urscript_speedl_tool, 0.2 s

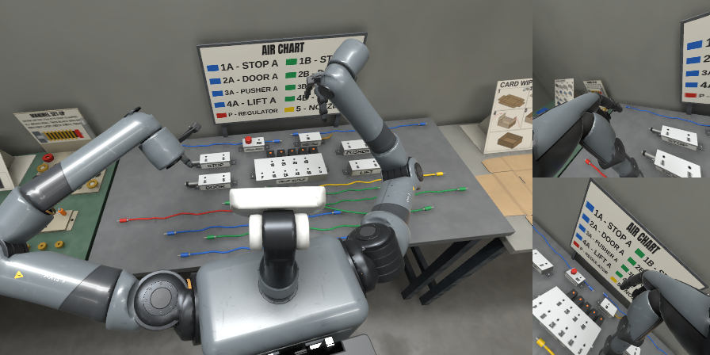R 139 526 715, 0 100 0, -23 0 97, 71, tips 17 -13 122, 29 105 124, 6 44 75, -13 40 67. L -284 581 578, 11 92 37, 79 15 -60, 71, tips 17 13 122, 29 -105 123, 6 -44 75, -13 -40 67. Base. Camera 854, -2 77 64, 100 3 0

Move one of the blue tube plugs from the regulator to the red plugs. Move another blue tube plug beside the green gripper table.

speedl(in_tool([0.000, 0.000, 0.000, 0.00, 0.00, 0.00]), a=5) # right
rq_move(66) # right
set_thumb([0.000, 0.000, 0.000]) # right
set_index([0.000, 0.000, 0.000]) # right
set_middle([0.000, 0.000, 0.000]) # right
set_ring([0.000, 0.000, 0.000]) # right
speedl(in_tool([-0.153, -0.067, 0.029, 0.35, -1.20, 0.69]), a=5) # left
rq_move(66) # left
set_thumb([0.000, 0.000, 0.000]) # left
set_index([0.000, 0.000, 0.000]) # left
set_middle([0.000, 0.000, 0.000]) # left
set_ring([0.000, 0.000, 0.000]) # left
set_base([0.000, 0.000, 0.00])
